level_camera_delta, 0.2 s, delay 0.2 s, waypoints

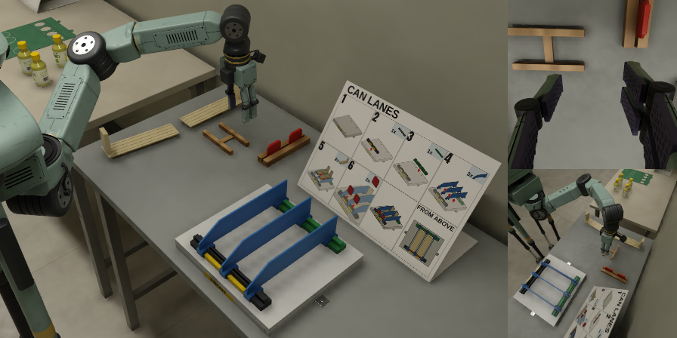R -30 811 1211, 4 100 3, 66 0 -75, 58. Base. Camera 966, 0 64 77, 100 -1 0

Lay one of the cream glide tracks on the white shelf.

R495501603512500486500 B500500500
